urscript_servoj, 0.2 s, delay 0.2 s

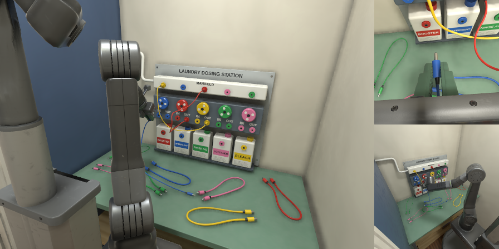R joints -39 17 96 -42 41 66, 556 214 313, 67 -2 -74, -2 -100 0, 11. Torso joints 416. Base. Camera -345 -300 663, 89 31 -35, 34 -94 4
servoj([-0.6789, 0.2901, 1.6741, -0.7291, 0.7094, 1.1545])
rq_move(229)
set_torso([0.416])
set_base([0.000, 0.000, 0.0000])

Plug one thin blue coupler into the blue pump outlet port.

servoj([-0.5519, 0.5247, 1.4532, -0.6692, 0.6127, 1.0051])
rq_move(254)
set_base([0.000, 0.000, 0.0002])
